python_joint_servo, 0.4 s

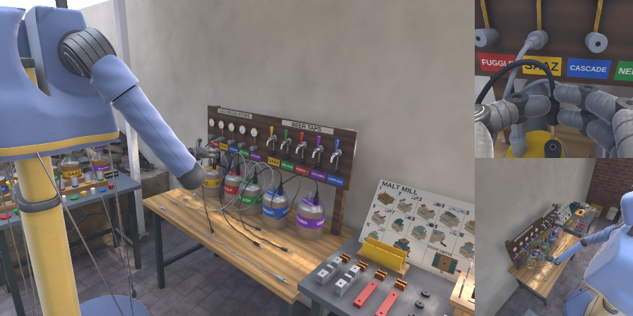R joints 32 17 -81 93 55 -36 118, 829 124 302, 96 20 -18, 19 -98 -3, 5, tips 0 -15 159, 15 9 161, -15 15 161. Torso joints 938. Base. Camera -210 -1355 845, 61 73 -31, 77 -63 2
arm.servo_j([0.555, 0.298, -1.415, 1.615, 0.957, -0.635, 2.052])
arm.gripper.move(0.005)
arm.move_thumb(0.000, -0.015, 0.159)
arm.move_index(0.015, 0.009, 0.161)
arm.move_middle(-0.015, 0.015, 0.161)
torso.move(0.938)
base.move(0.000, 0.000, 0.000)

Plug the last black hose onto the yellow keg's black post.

arm.servo_j([0.541, 0.294, -1.427, 1.574, 0.967, -0.567, 2.061])
arm.gripper.move(0.000)
arm.move_thumb(0.000, 0.004, 0.147)
arm.move_index(0.015, -0.008, 0.150)
arm.move_middle(-0.015, -0.002, 0.151)
